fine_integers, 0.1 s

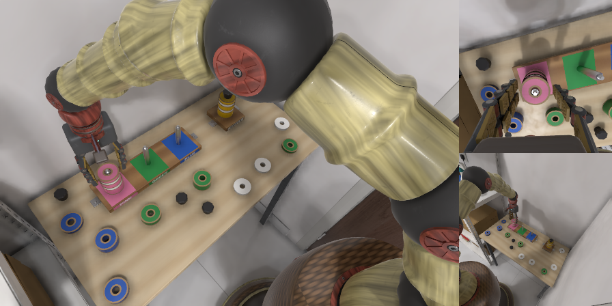R 561 426 109, -1 0 -100, 19 -98 0, 64. Base. Camera 113 351 793, 48 -30 -82, -37 -92 12
56082,42553,10893,-31255,-2991,105,6444,0,0,0

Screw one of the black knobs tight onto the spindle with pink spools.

56095,42562,10895,-31253,-2991,103,6843,14,3,0
